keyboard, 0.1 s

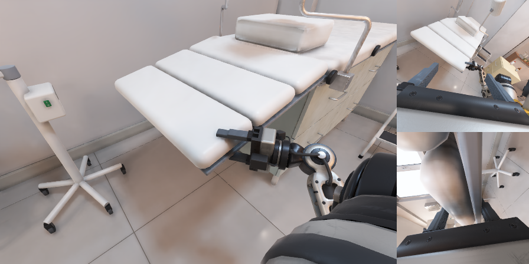R 62 317 353, -92 11 38, 15 99 8, 66. L -299 -17 114, 61 37 70, 79 -29 -53, 110. Camera 1006, 0 62 79, 100 0 0

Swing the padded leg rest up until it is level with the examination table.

R> r13 k1 j1 x10
